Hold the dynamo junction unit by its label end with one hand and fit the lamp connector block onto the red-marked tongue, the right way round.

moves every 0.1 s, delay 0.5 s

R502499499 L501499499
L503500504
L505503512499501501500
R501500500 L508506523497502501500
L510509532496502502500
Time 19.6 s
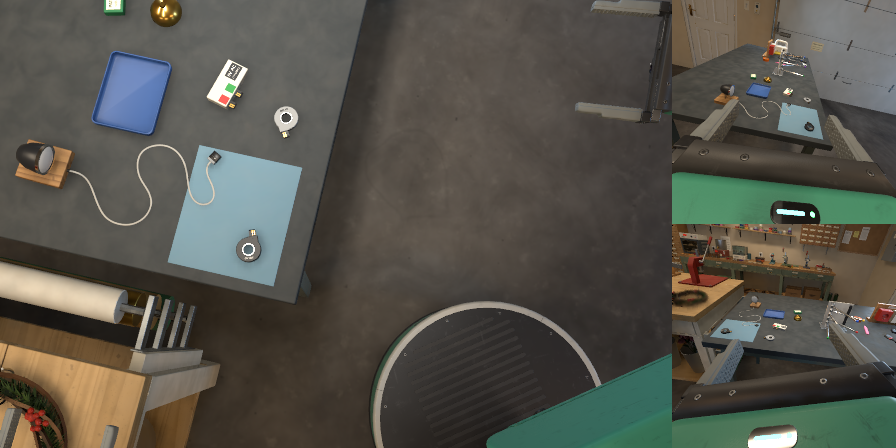C580 R575695329402513516512472595110e668766290 L418707223517513598599498483110e478753136

L512512539495502502500
L514512543495502502500
L515512547495502502500
L514512547495502502500
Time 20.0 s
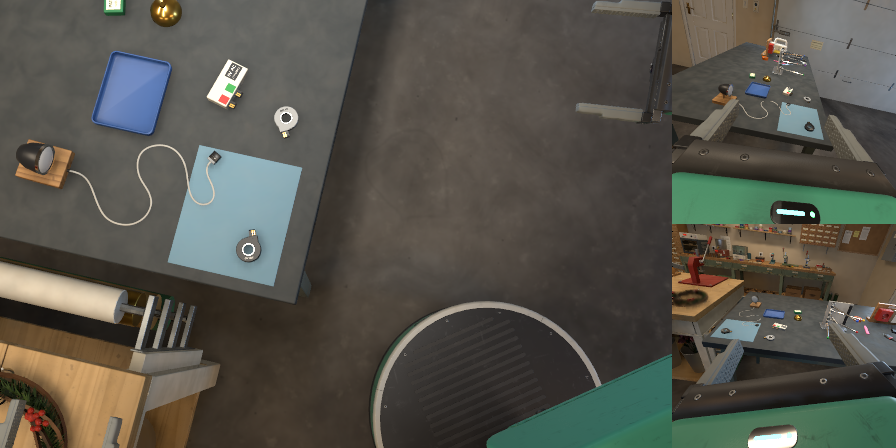C580 R575695329402513516512472595110e668766290 L419708226518514597598499482110e477754137

L514512547495502502500
L514512547495502502475
L515512548496502502500
L515512548496502502500
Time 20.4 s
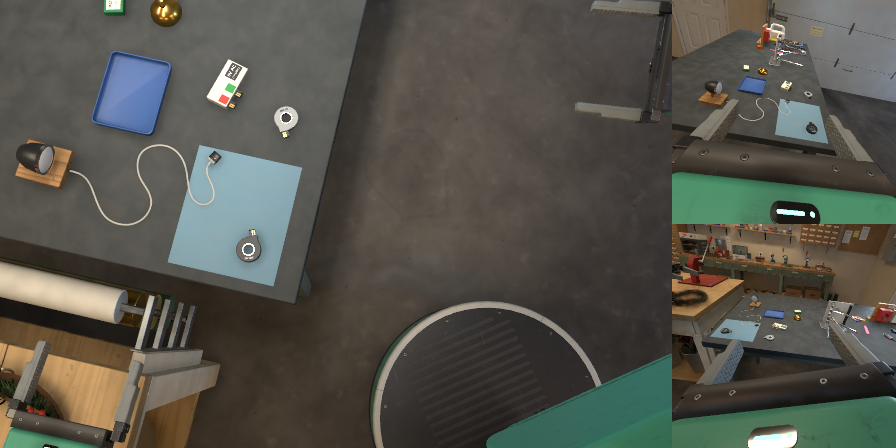C580 R575695329402513516512473595110e668766290 L424714244520521596598500479110e473752139

L514512547495502502500
L513512547495502502500
L513511547496502502500
L514511546496502502500
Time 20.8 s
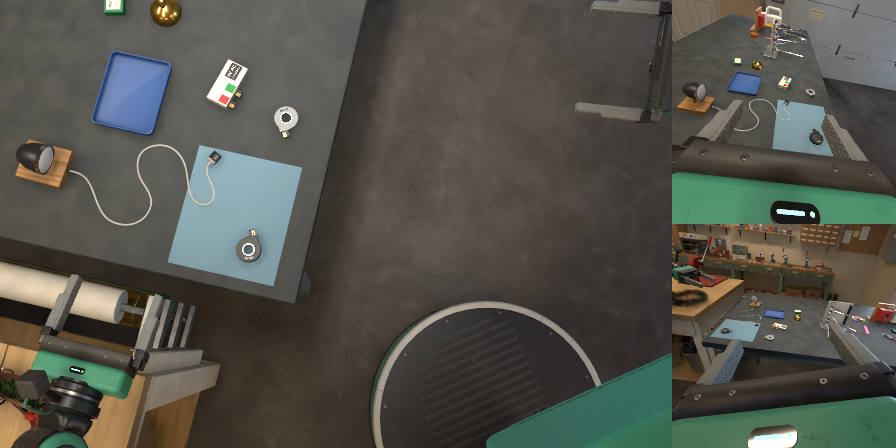C580 R575695329402513516512473595110e668766290 L429719265523529593597501476091e464748145

L514511546495502502500
L514511547495502502500
L514512548496503502500
L514512547496503502500
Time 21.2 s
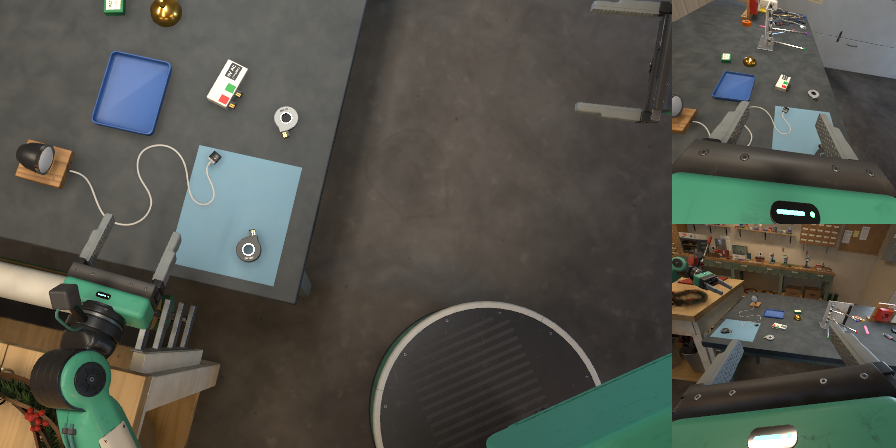C580 R575695329402513516512473595110e668766290 L435725286526536590596501472085e453741154

L515512547495503502500
L515512546495503503500
L514513547495503503500
L514515547494503502500
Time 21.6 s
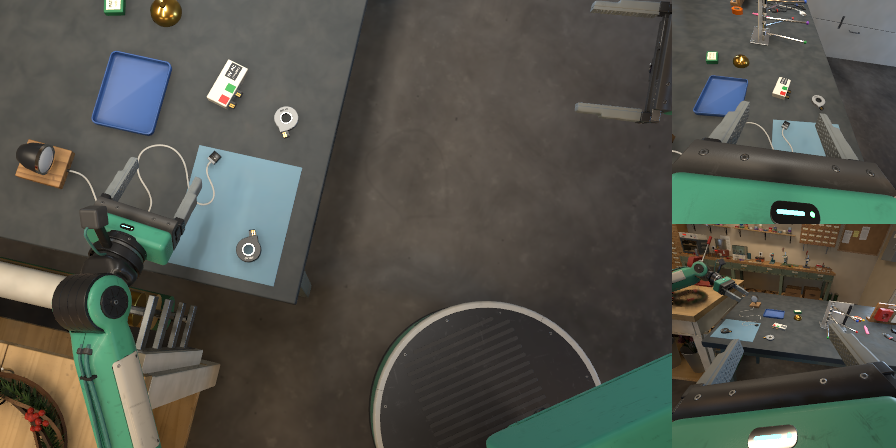C580 R575695329402513516512473595110e668766290 L440731307528542586595502468085e445737171

L514516546493503502500
L515517546493504503500
L513517541493504503500
L511518533493504503500
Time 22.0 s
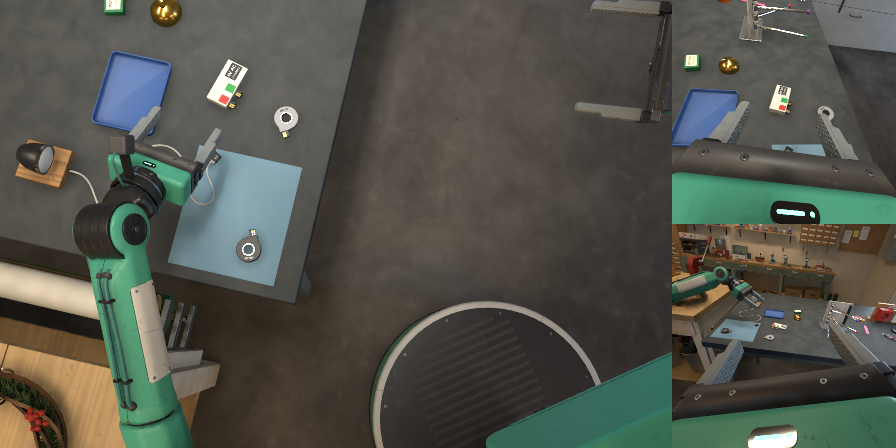C580 R575695329402513516512473595110e668766290 L446737327531549581593502464085e445740193

L508517523494503502500
L505515514497502502500
L502510506499501501500
hold
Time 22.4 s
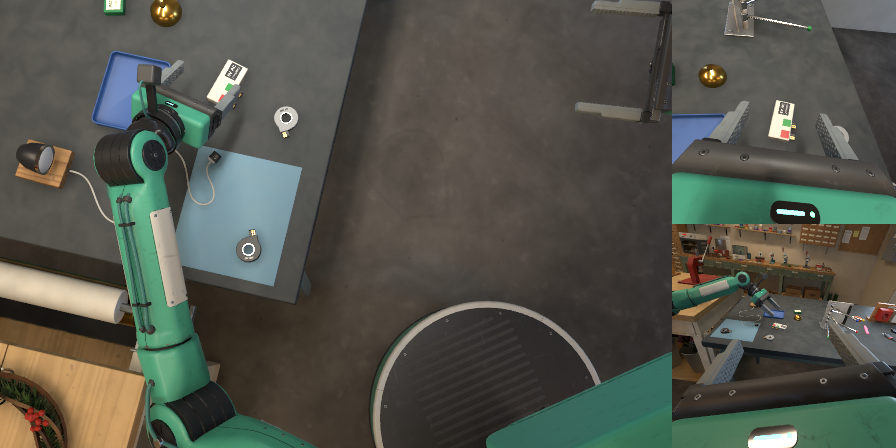C580 R575695329402513516512473595110e668766290 L451745347534558574591501458085e450740216

hold
L501499499
hold
hold
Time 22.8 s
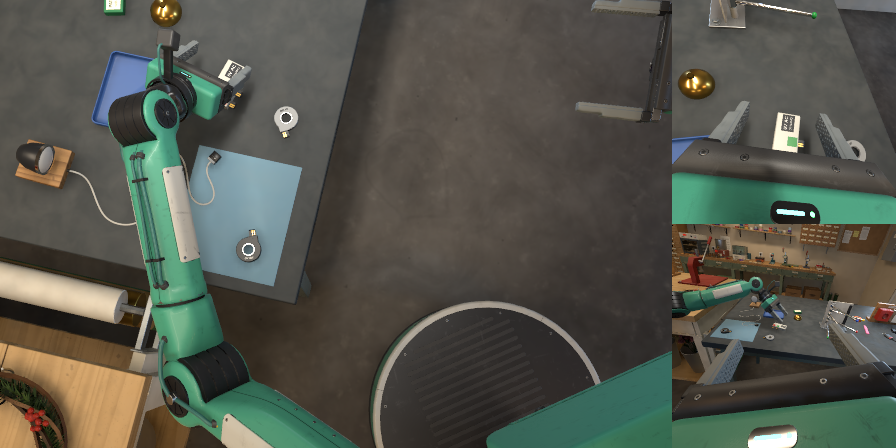C580 R575695329402513516512473595110e668766290 L454752356535564568589500454085e454738230

L502498499
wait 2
L501499499500500500477
L503503499
L505509500
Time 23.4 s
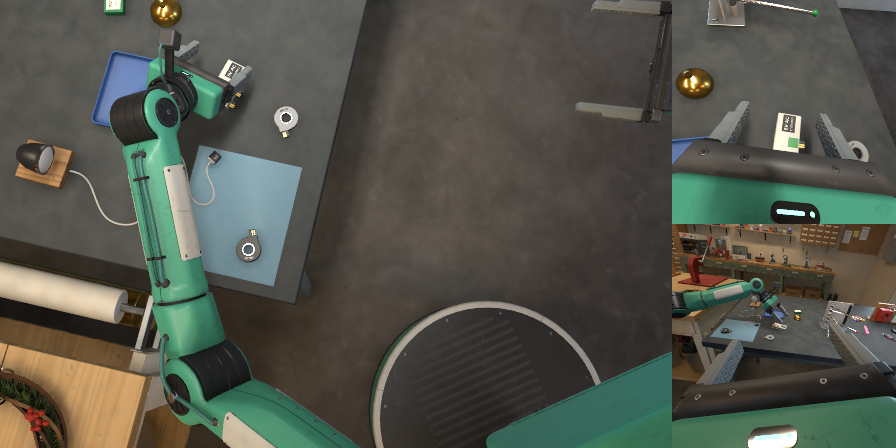C580 R575695329402513516512473595110e668766290 L454753357535564568589500454085e455738230

R501499499 L508514501
L509516502500501500500
L507516501
L505515500
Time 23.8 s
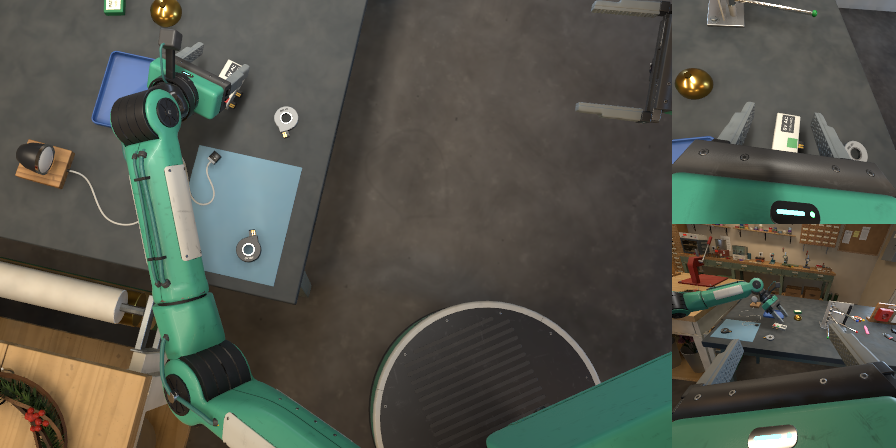C580 R575695329402513516512473595110e668766290 L454753356535564568589500454063e455738230

L503510500
L502506500
L501502499
hold
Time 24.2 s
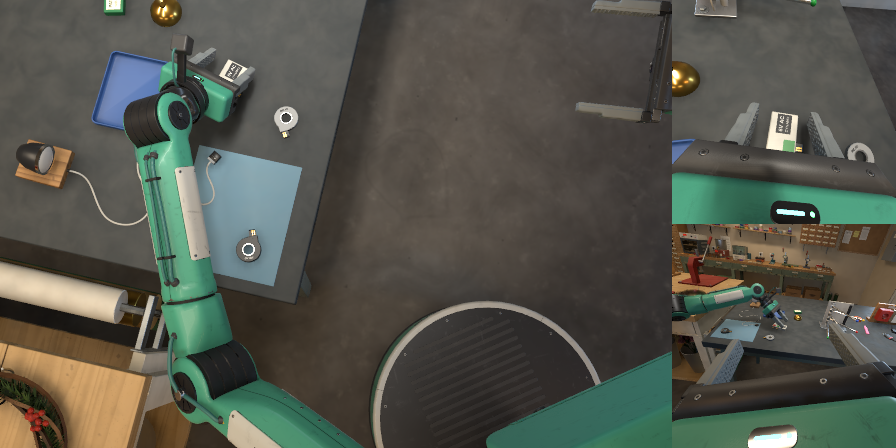C580 R575695329402513516512473595110e668766290 L457758357535564568589500454062e457740230

hold
hold
R495503502500499499500 L500500499500500500460
R488507505499499498500 L500500500500500500460
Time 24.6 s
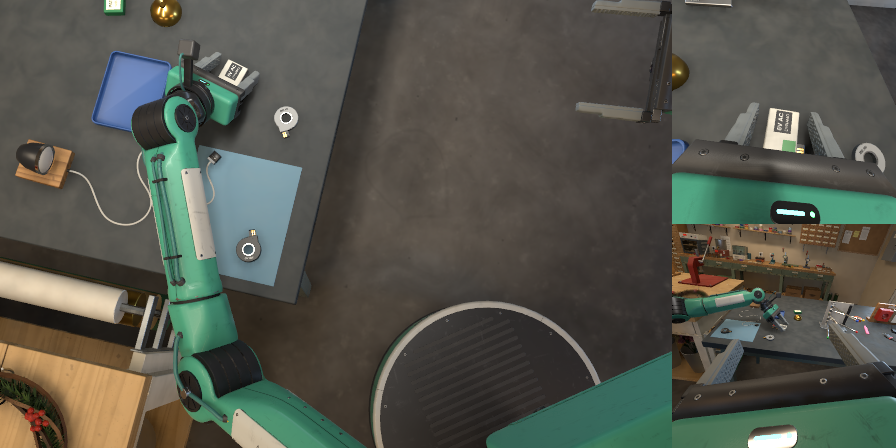C580 R575695329402513516512473595110e668766290 L458764358536564568589500454062e458742230

R480510508498498497500 L501500500500500500460
R475513511497497497500 L501499499500500500463
R469515513497497496500
R466517514497497496500 L501498499
R465516515497497496500e474496512 L502494499500501501500
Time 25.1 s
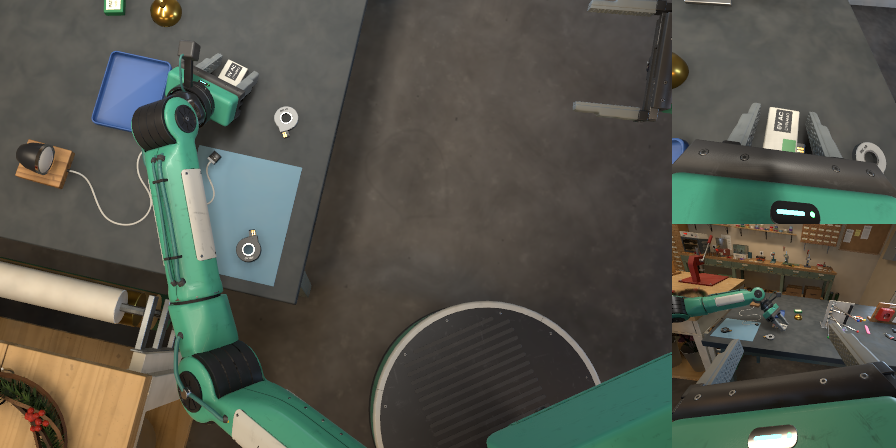C580 R574696330402514515511473596110e668766290 L458764358536564568589500454047e458743230

R465516515497497495500e473495512 L505490499500504501500
R464516515497497495500 L508489498499508501500
R465516515497497496475 L512491498498512501500
R465516516497497496500 L516493498498515501500
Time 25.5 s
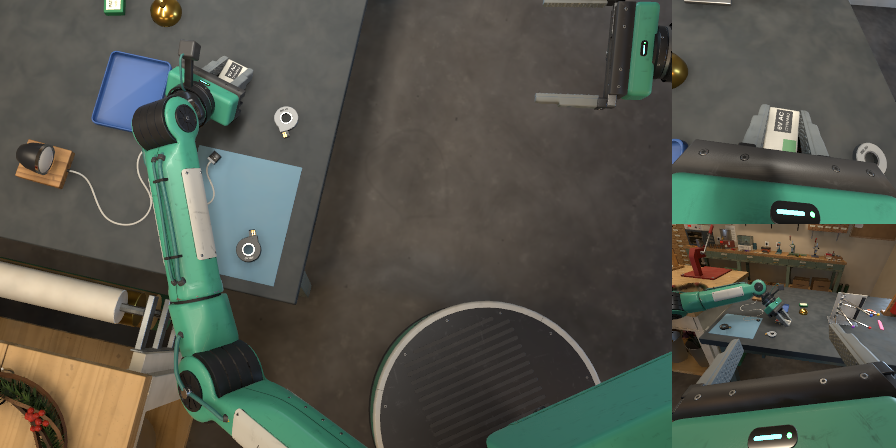C580 R562702335403520510506476597110e661765294 L458764358536564568589500454037e458743230

R465516515498497496500 L519494498498517501500
R465516515498497496500 L520495497499518501500
R465516515497497495500e471489510 L522495497499518501500
R466516515497497495500e470488510 L523497497499517500500
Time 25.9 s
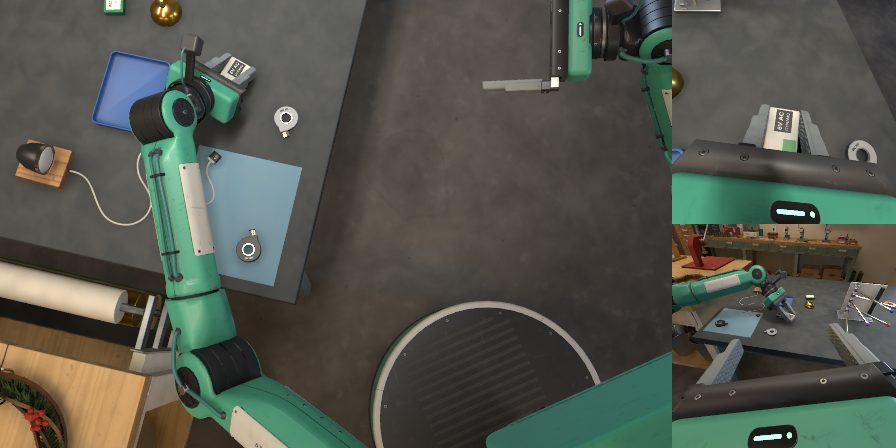C580 R546710342404527504499481598110e651763299 L461761357540566564584501446037e458741232

R466516515497497495500e471486510 L523498498500518499500
R467517515497497495500 L522501498500518499500
R466518515497497495500 L522501497500517499500
R467520514496497494500 L521503496501517498500
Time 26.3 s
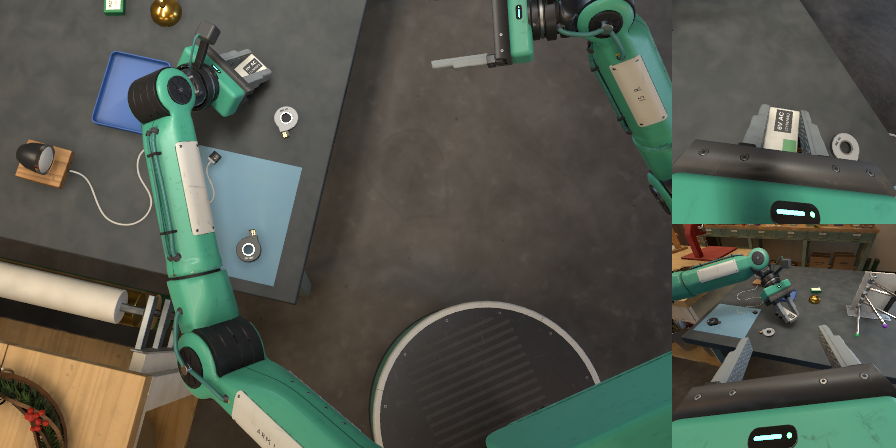C580 R530717349405533498493485599085e640758304 L469759357554568550568500427037e460737238

R470521513496497493500 L518504496501517498500
R475522511497496493500 L514504497501515498500
R481520508497497494500 L510503498501511498500
R489517504498498496500 L508506498500506499500
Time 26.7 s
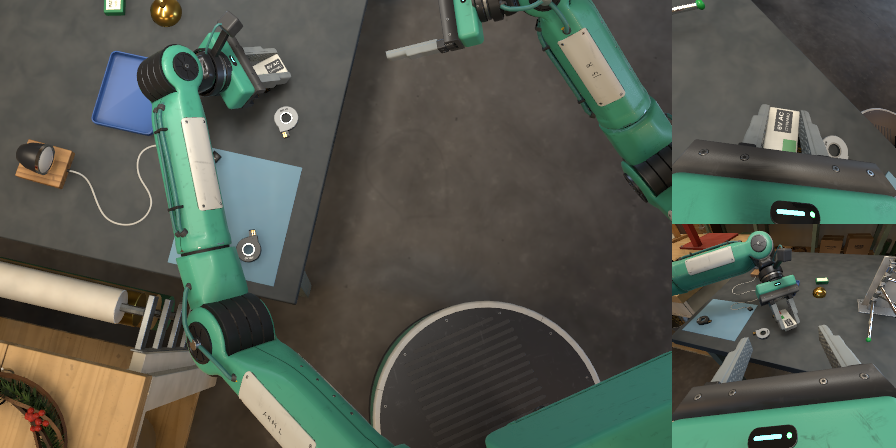C580 R514726355409540491486491599085e627752309 L478760356566567534546500411037e463734246

R495513502499499498500 L506507498
R499507501 L504505499
hold
hold
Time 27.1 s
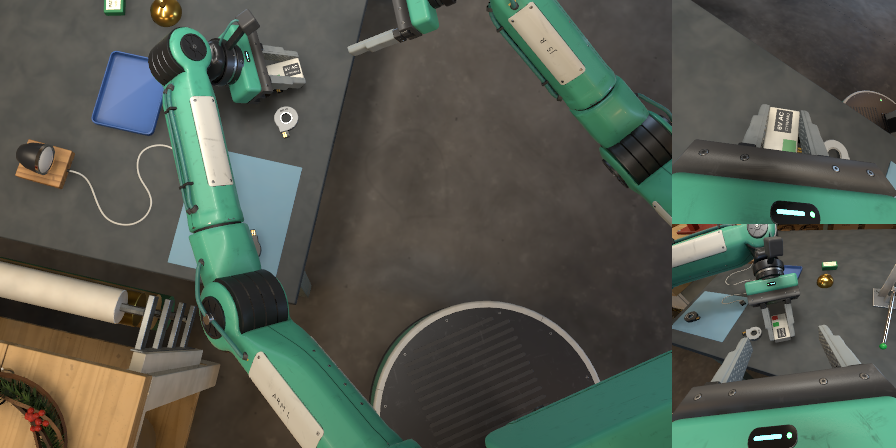C580 R503734360413547484481497598085e616744313 L484762355573565520527500404037e468731254

L501500499500500500500
hold
R502498499
hold
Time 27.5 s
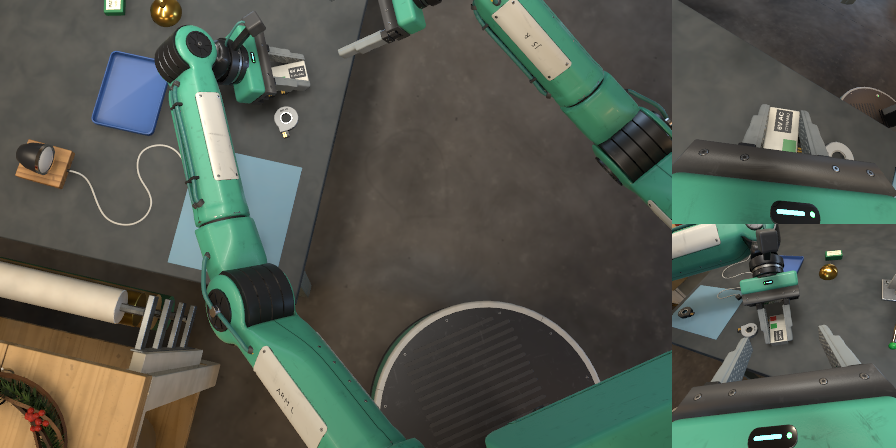C580 R499740362415550481478500598085e612741313 L486764355575564516521500402037e470730256

hold
hold
L501500498500500500519
hold
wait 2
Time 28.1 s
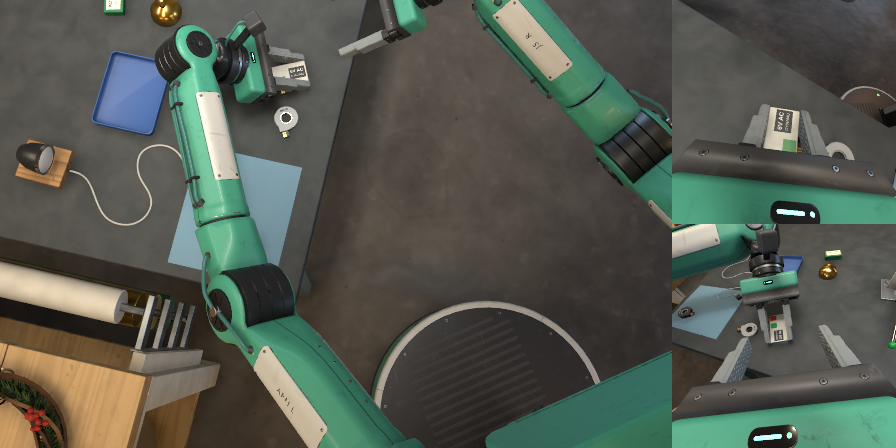C580 R499740362415550481479500598085e612741313 L486765355575565516521500402037e471730256

R500500499 L500495499
R499501498 L498487498
R498503497 L493479493500498500500e489494493
R496504495 L487475484501494500500
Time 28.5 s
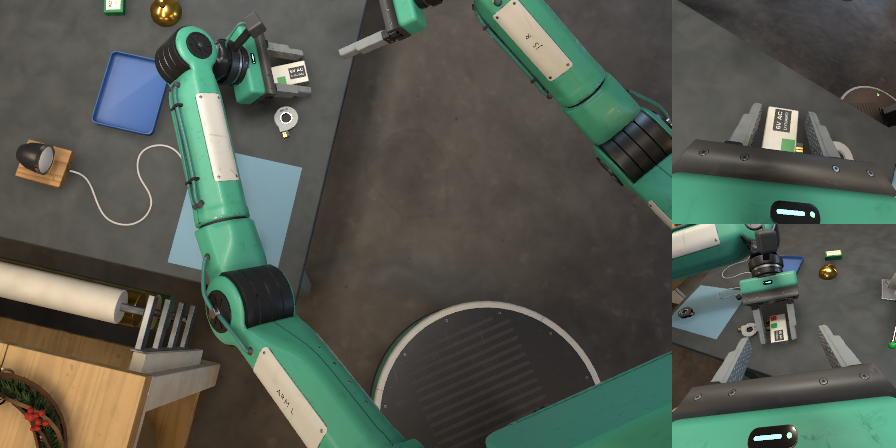C580 R499740362415550481479500598085e612741313 L486765355575565516521500402055e470730256

R494506494 L478477475502490499514
R493507494e491502494 L471480469502487498500
R492508495 L468484466502485497500
R492508494500500501500 L466488464502485496500
R493507494 L466492464502486496500
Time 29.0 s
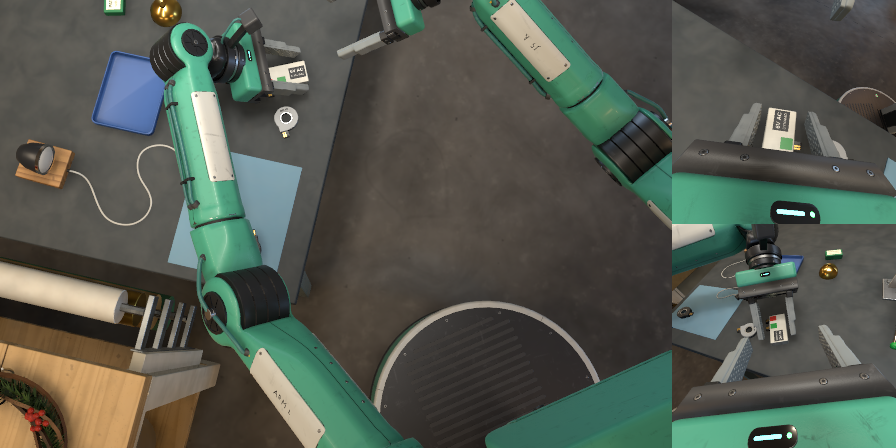C580 R499741362415550481478500598085e612741313 L485761355575565516521500402056e468729254

R494508495 L466494463502487496500
R493507495 L467497463502486496500
R493508495 L466500464503485496500
R495508495500500501500 L470502469503486495500
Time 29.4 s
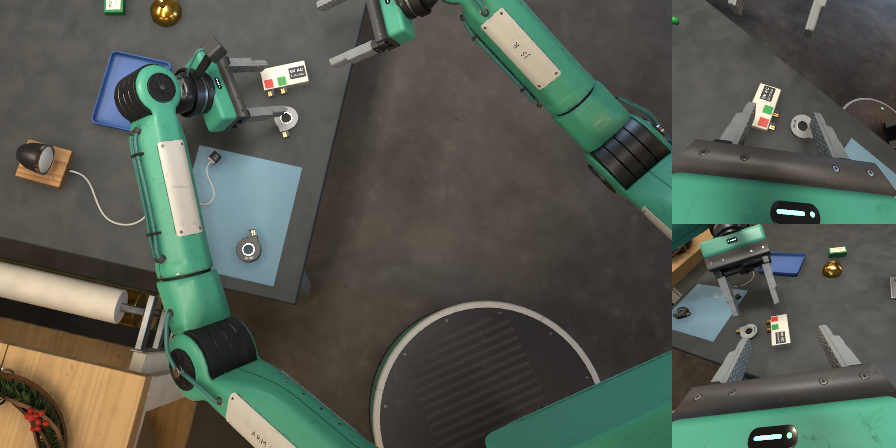C580 R495744359415550481478500598085e609743311 L473752342571563532540502408070e456735235

R497508497 L478503477502488495500
R499506499 L486505485502490496500
R500505499 L491506490502493498500
L496505494501497499500
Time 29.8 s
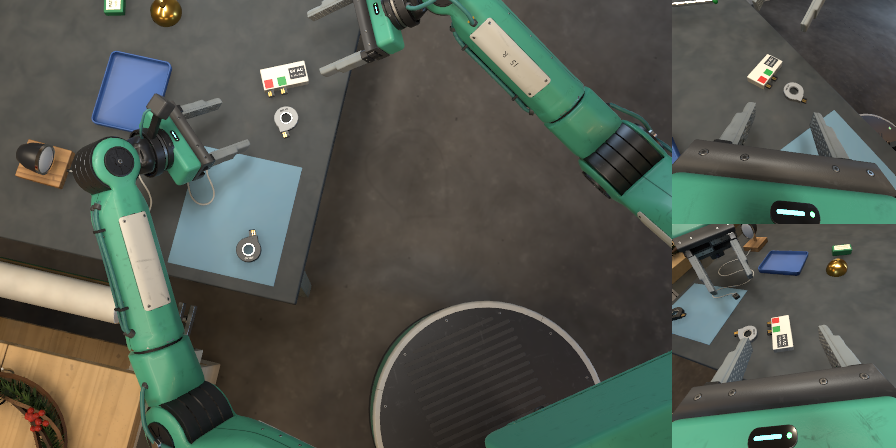C580 R491748357415549481479500598085e607743309 L457750326566558549559502419070e449740212

R501501499
L501500499
hold
hold
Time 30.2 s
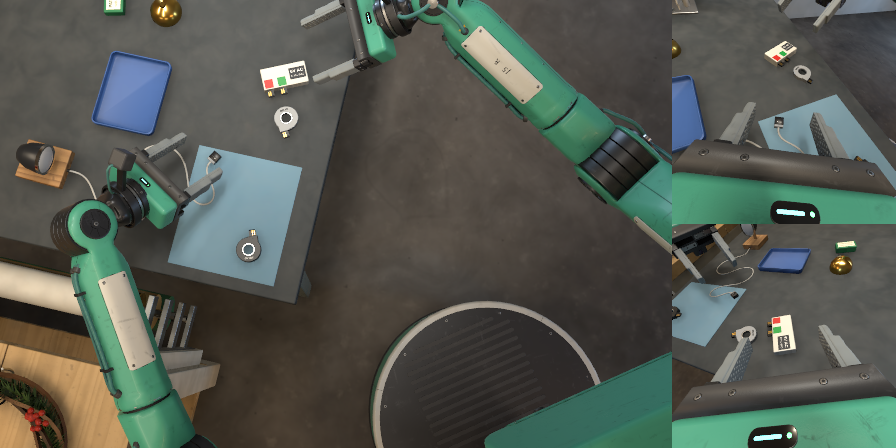C580 R489752356415549481479500598085e606744308 L447751315559551563573500432070e447743196

hold
hold
L502498500
hold
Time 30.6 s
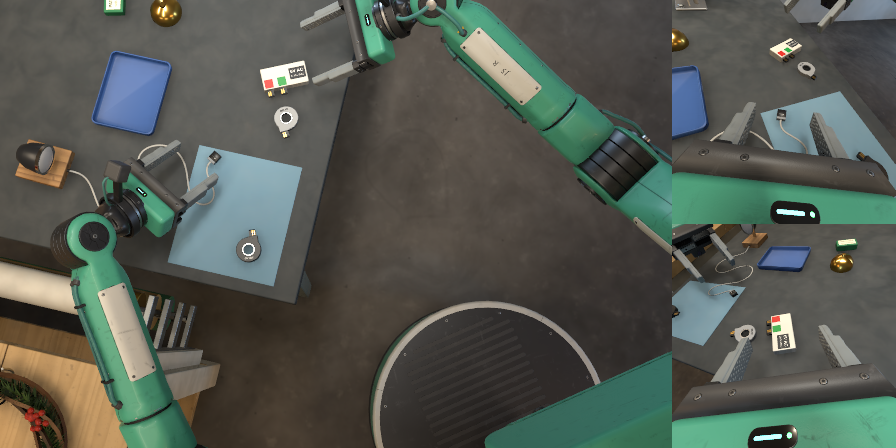C580 R489753356415549481479500598085e606745307 L445753314557550565575500434070e448744193

hold
L502499499
hold
R501499499500500500477 L502500500500500500466
R498504497 L504504502
R494510496 L506509505
R490516494 L509514507
R487518493 L510517509
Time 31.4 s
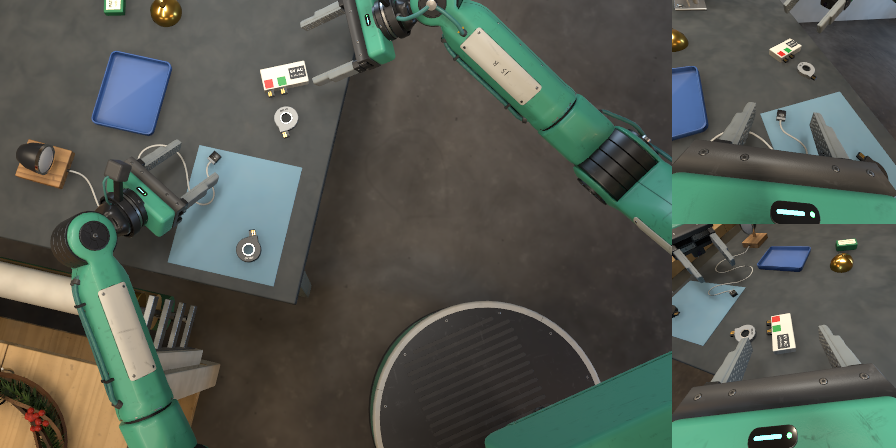C580 R489753356415549481479500598085e606745307 L445753314557550565575500434070e448744193

R490518494 L509517508
R494515496 L507515505500500500500
R497512497 L505511502
R499508498 L503507500
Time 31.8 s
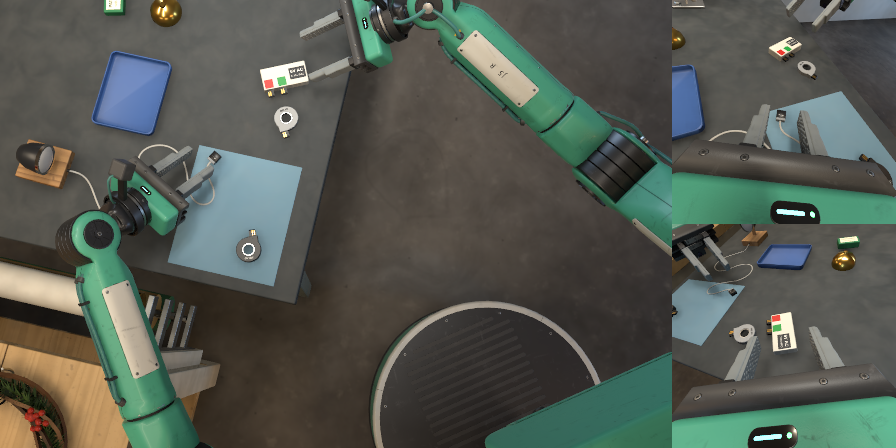C580 R487755355415549481478500598062e605745307 L446755315558550565575500433036e449745194

L501504500
L501504500
R501499500
hold
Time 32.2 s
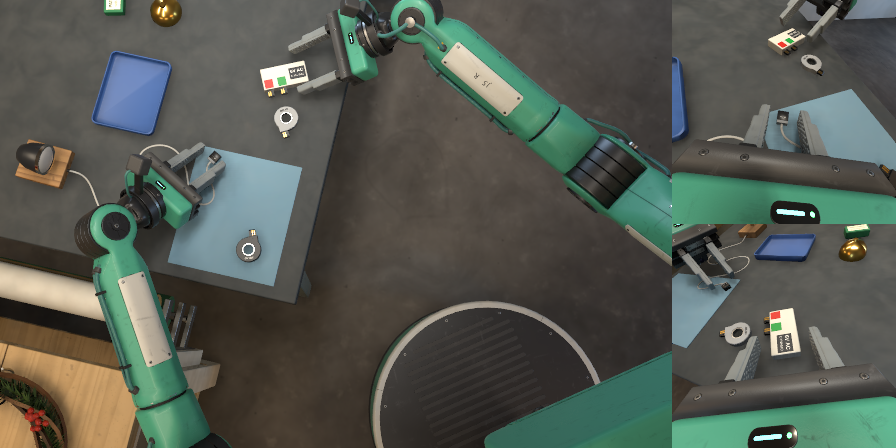C580 R483763353415549481478500598062e601745304 L450763319558550565575500433036e451748197

R501499500500499500486 L501504500499500500490
R500499500 L501502499
R500500501499499501500 L501500499498501500500
L501500498
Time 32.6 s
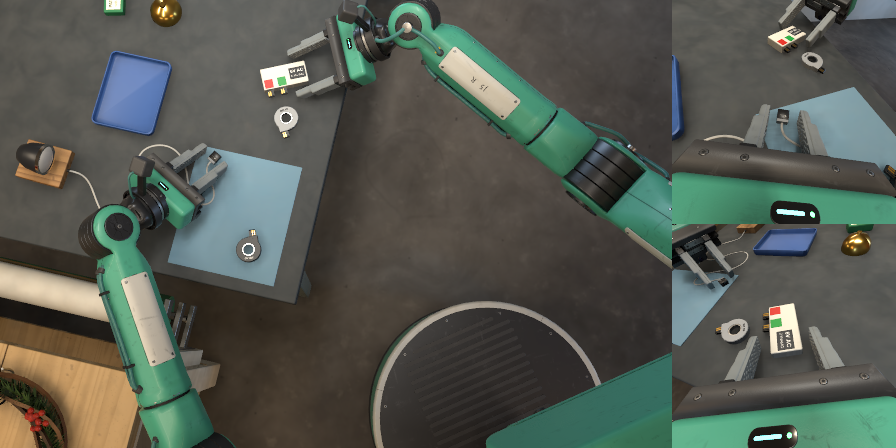C580 R482766353415549481479500598062e601745304 L450763319558549565575501433035e452748197

R502499499500500500500
hold
R501498499500500500460 L502500498499500500474
R501498499500500500460
R501499499500500500460
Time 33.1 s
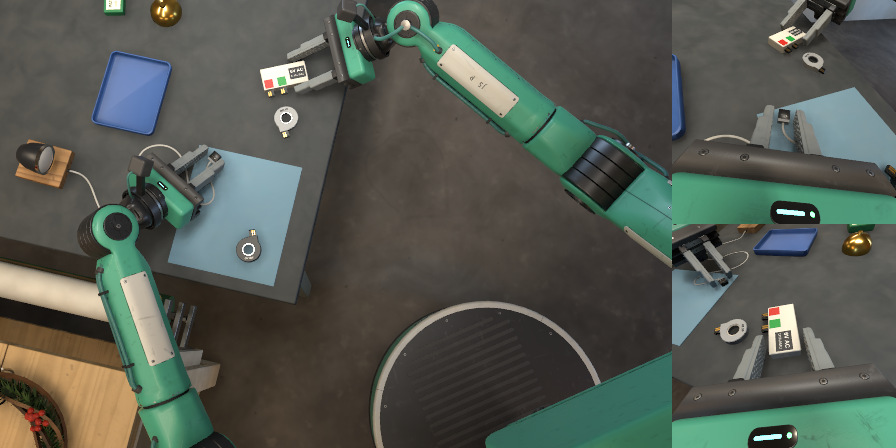C580 R482766353415548480477500597048e600744304 L449763319558549565574500433025e452748197

R502499499500500500490
R502497499500500500490 L502499499
R501491499500500500490 L502491500500500501500
R500483500500501500500 L504483503500499501500
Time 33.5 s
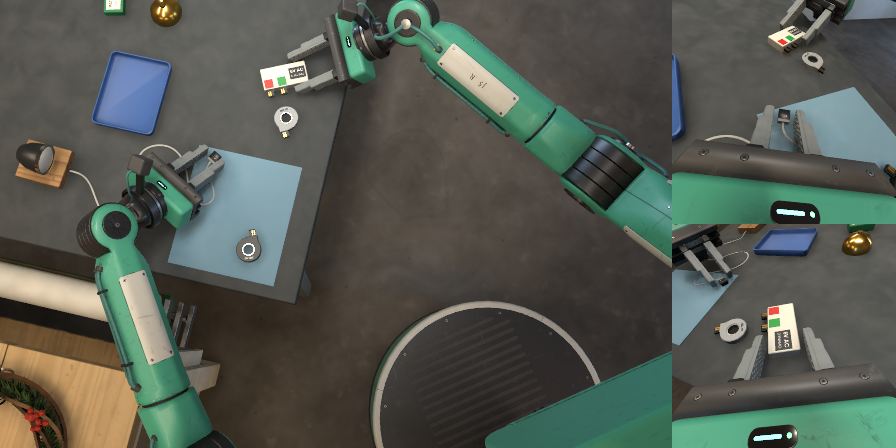C580 R482766353415548480477501597044e600745304 L449763319558549565574500433017e452748197

R499479502501506500500e499500499 L506478508500494501500
R498479503501511500500 L509479514499489500500
R496482503500514500500 L513483522499485500500
R494487505500516500500 L517489528500483501500
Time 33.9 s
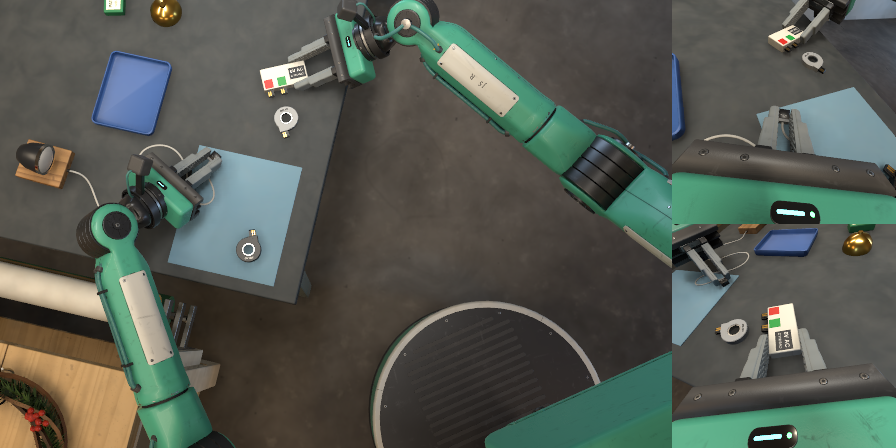C580 R482765353415548480477501597037e600745304 L450763319558550564574499433014e452748197

R493494504500517500500 L519496533501483501500
R494499502500516500500 L518501533501484500500
R495501500501514501500 L515503529501485500500e510507518
R496502499501512502500 L512503525501487500500
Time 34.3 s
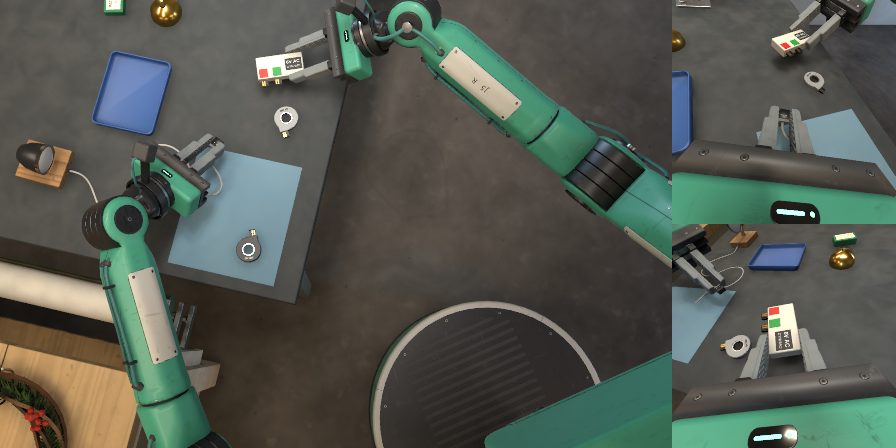C580 R481758354413549490488500599037e601745304 L452755324550551570581499442014e451747198

R498503496500509501500 L509501518501491500500
R499503496500506501500 L506501513501494500500
L503500507
R501500499500501500500
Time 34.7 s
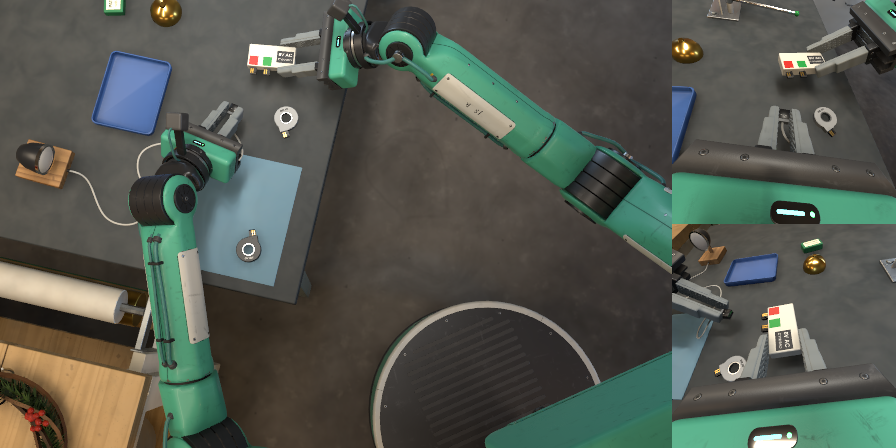C580 R477756356414550510512500599037e601748301 L459755338532550580593499463014e454749203

hold
L502499499
hold
hold
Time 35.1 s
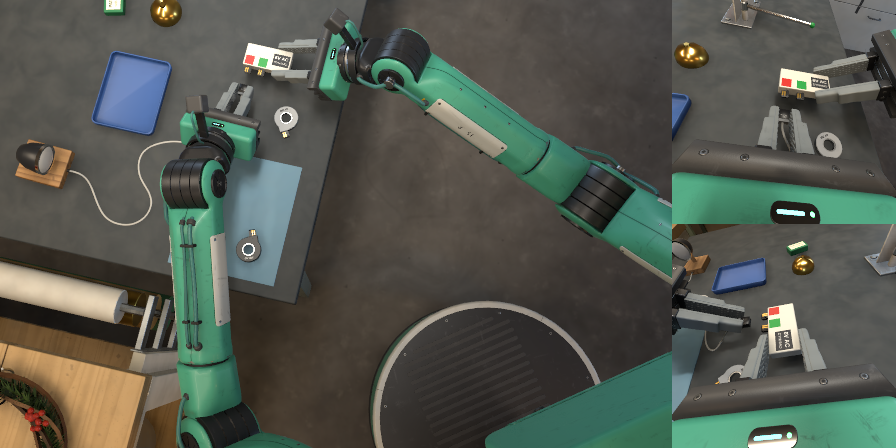C580 R476758355415548521524500597037e600752297 L462755345522549584597499475014e457752209

L502498502
L502497505500499501500
L502496507
L503496507
L502497505
hold
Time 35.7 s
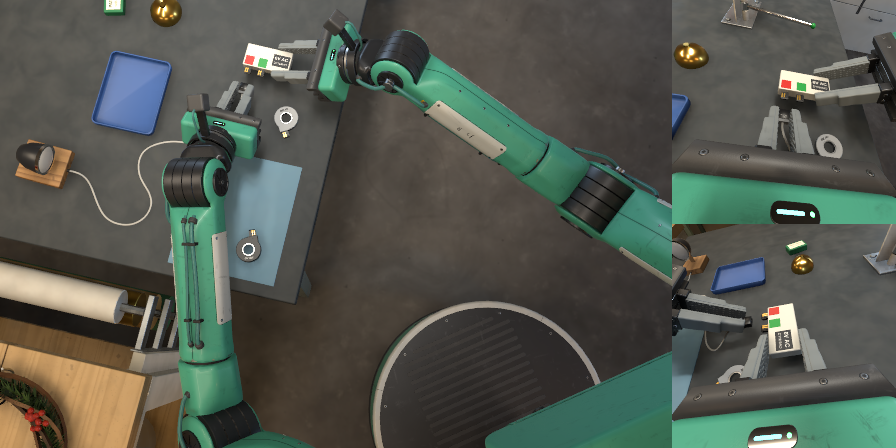C580 R476758355415548521524500597037e600752296 L462756345522549584597500475014e458752209

hold
hold
hold
L502499501
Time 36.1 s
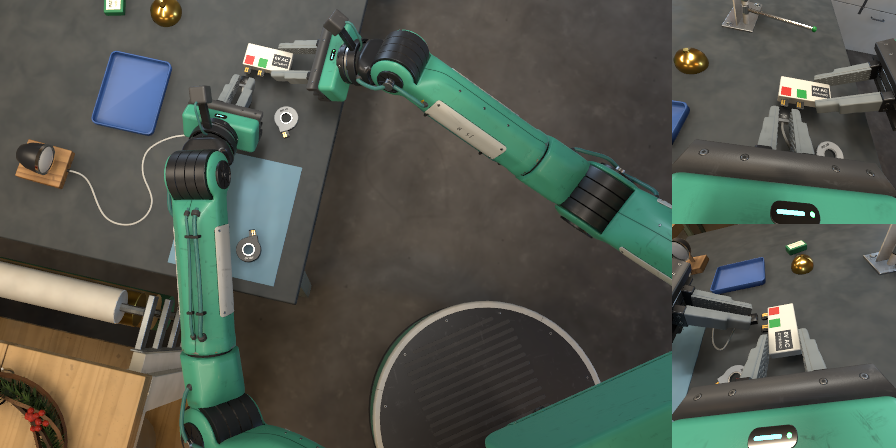C580 R476758355415548521524500597037e600752296 L463755348521549584597500476014e458752212

L502499502
L502498503
L503498504
L504498505
L504498507501501500500
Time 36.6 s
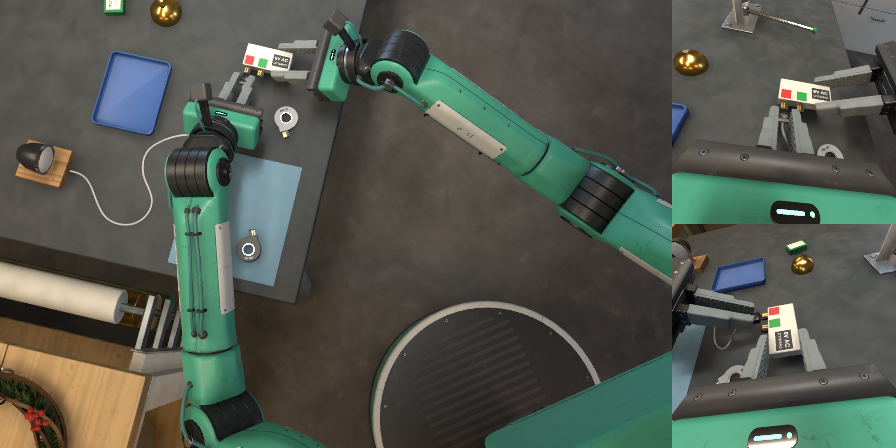C580 R476758355415548521524500597037e600752296 L463755349521549584597500476014e459752213

L505498508502502500500
R500499496 L505498510502502500500
L506498511502502500500
L506498511
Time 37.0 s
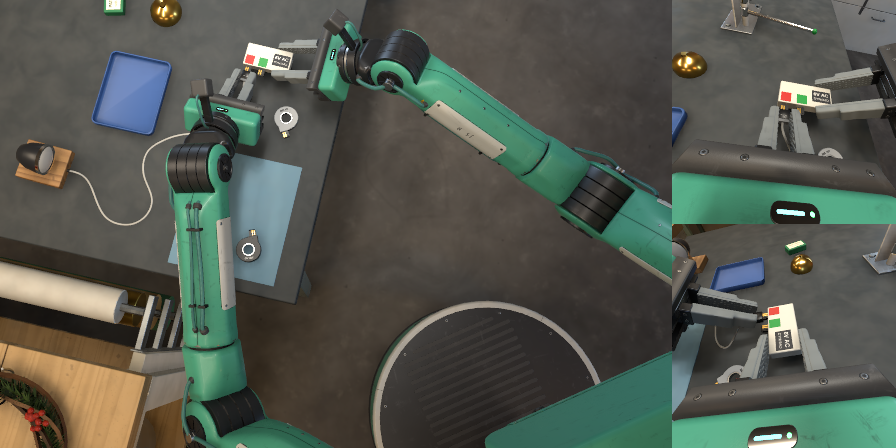C580 R476758355415549522525500597037e600752296 L463755350521550584597500476014e459752214

L506497509502501499500
hold
hold
L503498501501499500500
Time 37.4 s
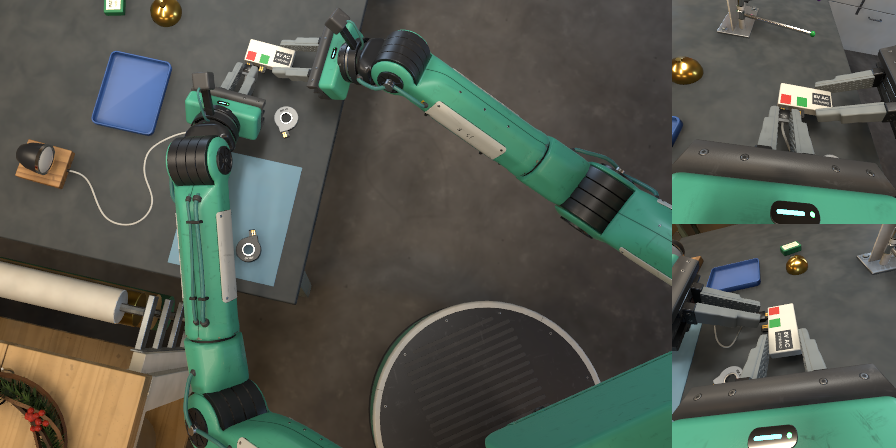C580 R477758357416548524527499596037e600752296 L464755353523549584596501474014e460752217

L502498497500498500500
L501498495500497500500
L500498495499498500500
L500499496499498501500
